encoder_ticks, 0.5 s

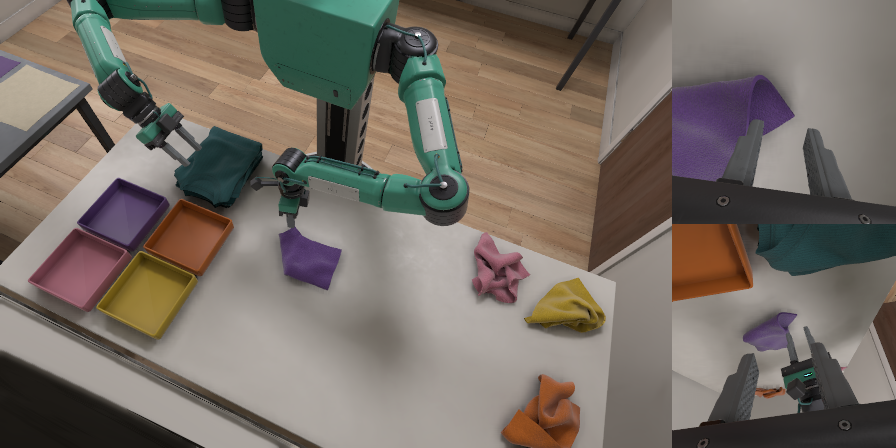R joints 92 66 -93 120 -62 59 -46, 484 -187 228, -3 64 -77, -100 -4 0, 45. L joints 84 32 -104 121 71 -80 17, 457 86 63, 10 2 -99, -96 -26 -10, 35. Torso joints 612. Base. Camera 960 403 1049, -47 -17 -86, -41 91 4
3099,2798,989,3413,1341,2715,1522,45,3004,2410,870,3422,2852,1140,2240,35,612,0,0,2048

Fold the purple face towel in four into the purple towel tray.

3099,2797,989,3413,1341,2715,1522,45,2992,2406,863,3412,2840,1147,2239,35,612,0,0,2048
